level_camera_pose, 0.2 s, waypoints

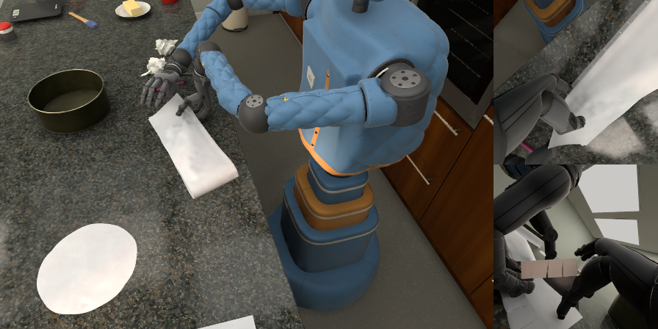R -276 735 912, -21 62 -75, -16 -78 -60, 96, tips 17 -15 119, 29 106 123, 6 107 125, -18 107 121. L -205 762 901, -79 57 -23, -54 -82 -20, 24, tips 17 -26 123, 25 -68 124, 6 -65 124, -14 -68 121. Camera 794, -1 74 67, 100 1 0
R431684478479562425484422440096t500500500i500500500m500500500r500500500 L449690475421557477446418480024t500500500i500500500m500500500r500500500

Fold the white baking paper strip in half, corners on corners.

R431683478479561424483421441096t502498500 L449692475421557477446418480032m500485503r500501500
